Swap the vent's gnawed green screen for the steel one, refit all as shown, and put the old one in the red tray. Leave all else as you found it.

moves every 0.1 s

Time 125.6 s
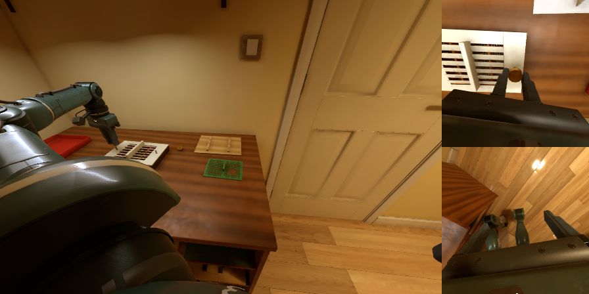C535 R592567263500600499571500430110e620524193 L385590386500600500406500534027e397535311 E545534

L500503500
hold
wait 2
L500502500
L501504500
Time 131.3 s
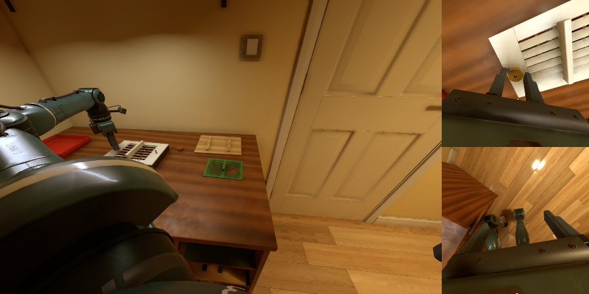C535 R592566263500600499571500430110e620524193 L385594386500600501580501439035e397537310 E545534

L500500500500441500500
L500500501500440499500
L500500500500440500500
L500500500500440500500
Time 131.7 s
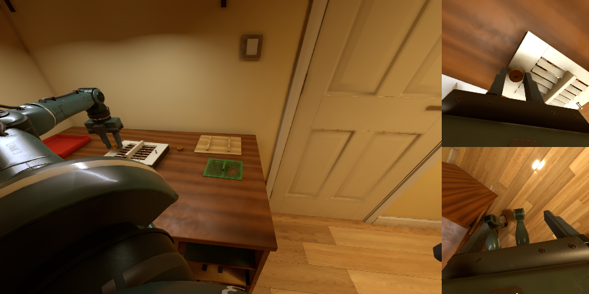C535 R592566263500600499571500430110e620524193 L385594386500600501597500524035e397537311 E545534

L501500500500440500500
L500500500501440500500
L500500500501440500500
L500500500500440500500
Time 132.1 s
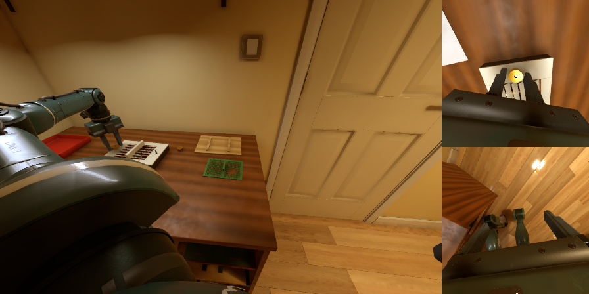C535 R592566263500600499571500430110e620524193 L385594386500600501542499591035e397536310 E545534

L500500500500440500500e500502500
L500500500501440500500
L500500500501440500500
L500500500500440499500
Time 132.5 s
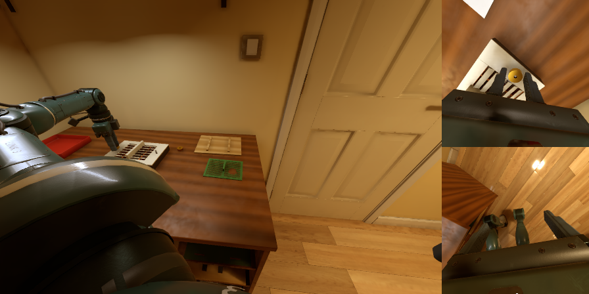C535 R592567263500600499571500430110e620524193 L385594386500600501455499590035e397536310 E545534

L500500500500440499500
L500500500500449500487
L500500500500490500500
L500500500500534500500
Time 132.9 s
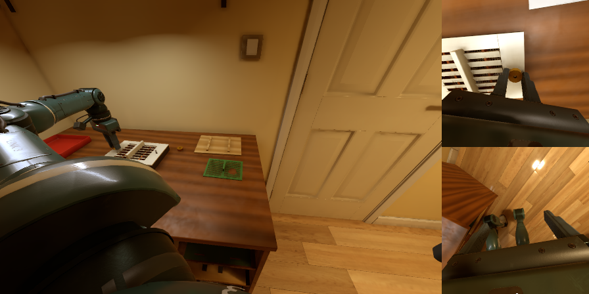C535 R592567263500600499571500430110e620524193 L385594386501600500413500549026e397535311 E545534

L500500500500556500500
L500500500500560500500
L500500500500560500496
L500500500500560500500
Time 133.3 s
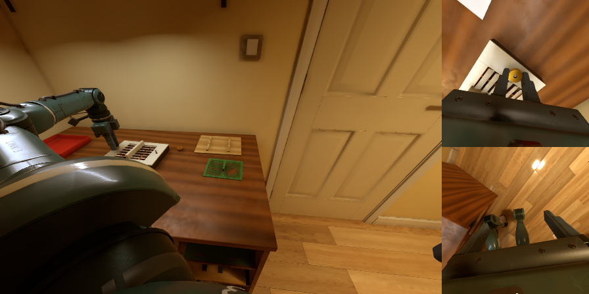C535 R592567262500600499571500430110e620524193 L385594386500600501480499598025e397536311 E545534

L500500500500560500500
L500500499500560500500
L500500499500560500500
L500500499500560500500
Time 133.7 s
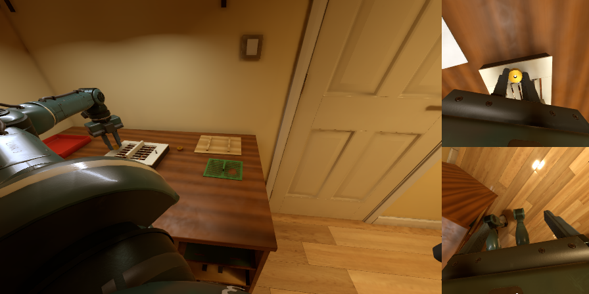C535 R592567262500600499571500430110e620524193 L385594386500600501564499577025e397536310 E545534

L500500499500560500500
L500500499499560501500
L500501499499560501500
L500501499499560500500
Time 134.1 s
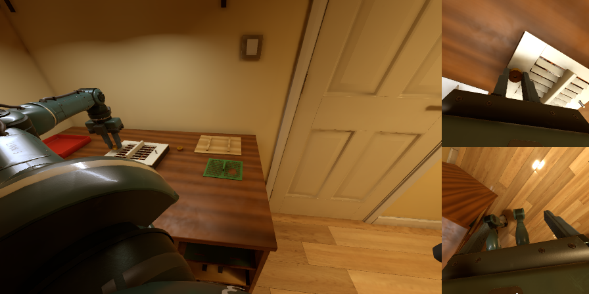C535 R592567262500600499571500430110e620524193 L386594386500600501600500498025e397537311 E545534

L499501499499560500500e500504499
L499501499500560501500
L499501499500560501500
L499501499499560500500
